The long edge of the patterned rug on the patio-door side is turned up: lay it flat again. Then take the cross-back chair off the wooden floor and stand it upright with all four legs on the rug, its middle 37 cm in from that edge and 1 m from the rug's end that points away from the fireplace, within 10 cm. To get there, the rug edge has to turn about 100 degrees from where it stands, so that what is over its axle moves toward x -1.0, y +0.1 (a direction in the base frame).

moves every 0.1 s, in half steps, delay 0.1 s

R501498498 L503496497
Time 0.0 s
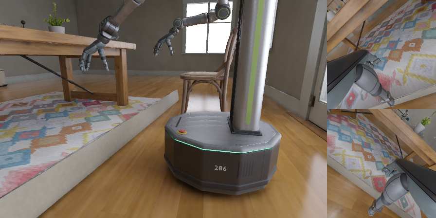C514 R500487653500600500402500521114t518487647i525624648m505625649r485625645l467623622e605413629 L404509535500600500598500479114t518513647i525376648m505376649r485375645l467377622e485405486

Rt506504501i501504498m500501500
Rt534525503i504514494m500513498r499505499l499501500
Rt562563488i509534481m501531492r496521492l494506496
Rt558595464i513542470m502551476r492535482l487513490
Rt531585457i511535469m502542475r490537476l481520482
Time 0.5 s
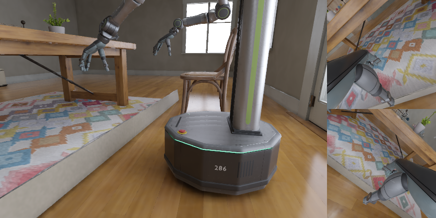C514 R500487653500600500402500521100t570530644i532647637m505649644r482640640l463624622e606413629 L404509535500600500598500479114t518513647i525376648m505376649r485375645l467377622e485405486

Rt502553469i507519480m501527477r492524480l483520479
Rt493524485m500511488r496515484l488512484
Rt493510495i501504495m500505494l494506491
hold
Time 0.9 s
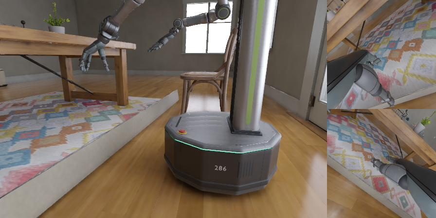C514 R500487653500600500402500521061t585600605i541673613m507686618r473672616l445644603e606413629 L404510535500600500598500479114t518513647i525376648m505376649r485375645l467377622e485405486

R508500498506498499500t498502499 L501496487t500497501i500504501m500504500r500504500l500503501
R518502500512496497500 L499498471500502498500t500493501i500507501m500507500r500507500l500505503
R533508501521492495500 L496502446499504496500t500490501i500509500m500510500r500510500l500507504
R549512501531490493500 L494504421499504494500t500489500i500509500m500510500r500510500
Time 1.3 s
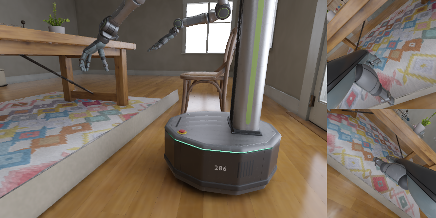C514 R501487654501600502402500520058t582604603i541673612m507687616r473676612l442647599e606413628 L404510534500600500598499479111t518509648i525381650m505379649r485379645l467380624e486407485

R562516500539486489500 L492508403499504494500t500490500i500510500m500511500r500511500l501506503
R568514503544486488500 L490508396498506492500t500490500i500510500m500511500r500511500l500506502
R570512502544484486500 L490508394498506492500t500490500i500511500m500511500r500511500l500507503
R571508504544484486500 L490508394498506492500t500489500i500510500m500510500r500510500l500509502
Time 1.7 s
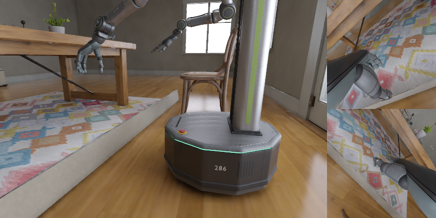C514 R510490655505598521401502514058t582605603i541673612m507687616r473676612l442647599e613414622 L403511520504600498597496476084t518496648i525394649m505393649r485393645l467389628e490414475

R573506504543484484500 L490510394498506492500t500490500i500510500m500510500r500510500l500510501
R575502503543486482500 L490510396498506492500t500492500i500504500m500505500r500505500l500510500
R576498501543486482500 L490508396498506492500t500498500i500504500m500504500r500504500l500504500
R576494499543486480500 L490508394498506492500t500498500l500503500
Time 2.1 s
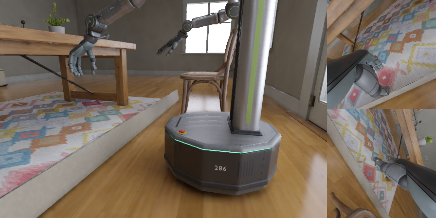C514 R522491657510589545401508506058t582605603i541673612m507687616r473676612l442647598e621415613 L401513503508600497596491473060t518483648i525405649m505405649r485405645l467402630e490417464

R569494498539488481500 L490508404i500503500r500502500
R557494499533490482500 L492506420499504494500t500491498i500506499m500503499
R539494499522494487500 L494504446t500500499i500501500m500501500
R522496499513496493500 Lt500501500i500498500
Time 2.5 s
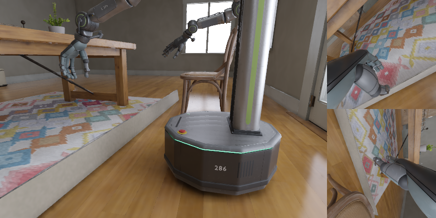C514 R533490658514576564401517502058t582605603i541673612m507687616r473676612l442647598e628415604 L400514487512599496595487470053t518480648i525409649m505408649r485407645l467404630e488418455

Li500497500
hold
hold
hold
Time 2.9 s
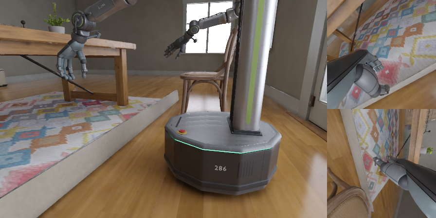C514 R536489658516571568402520501058t582605603i541673612m507687616r473676612l442647598e629415601 L399515484513599495594486470055t518481648i525408649m505408649r485407645l467405630e487418453

hold
hold
R501496498 L503498497
L503496497
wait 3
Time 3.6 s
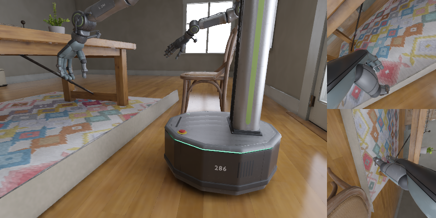C514 R536489658516571568402520501058t582605603i541673612m507687616r473676612l442647598e630415601 L399515483513599495594486470055t518481648i525408649m505408649r485407645l467405630e488418452

hold
R501500498 L502500500
R501504498e498508499 L502506500e496504501
R501512498e498516499 L502512500e496512501
R502520500e498526500 L500522500e498522499
R502528500e498534500 L500528498e498530499
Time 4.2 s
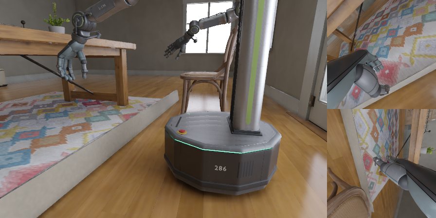C514 R536490658516571568402520501058t582605603i541673612m507687616r473676612l442647598e630416601 L400516483513599495594486470055t518481648i525408649m505408649r485407645l467405630e487419453

R502536500e498542500 L500538498e498540499
R500546498e498550500 L501544498e498548499
R500554498e496556499 L502554500e496550501
R500560498e493560497 L502560500e492550502
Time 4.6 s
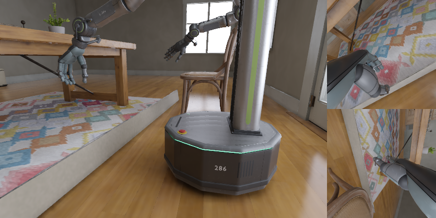C514 R536496658516571568402520501058t582605603i541673612m507687616r473676612l442647598e630422601 L399521483513599495594486470055t518481648i525408649m505408649r485407645l467405630e487425452

R502564500e493560496 L502566500e487546505
R502560500e495558497 L500560498e490548502
R502558500e496558499 L501558498e494550501
R500552498e498556500 L501554498e498554499
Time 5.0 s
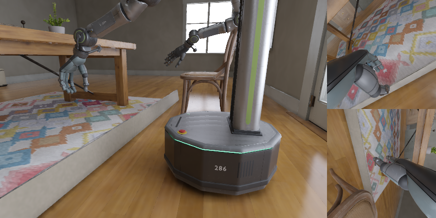C514 R536506658516571568402520501058t582605603i541673612m507687616r473676612l442647598e629431601 L399532483513599495594486470055t518481648i525408649m505408649r485407645l467405630e486433453

R500552498e498556500 L502554500e498554500
R500552498e498556500 L502554500e498554500
R502554500e498556500 L502554500e496552501
R502552500e498556500 L500552500e498552499
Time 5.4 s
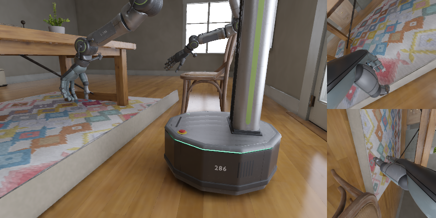C514 R536515658516571568402520501058t582605603i541673612m507687616r473676612l442647598e629440601 L399541483513599495594486470055t518481648i525408649m505408649r485407645l467405630e486442453

R502554500e498556500 L500552498e496554499
R500552498e498558500 L500552498e500556498
R500554498e498558500 L501554498e498556499
R500552498e498558500 L502554500e498556500
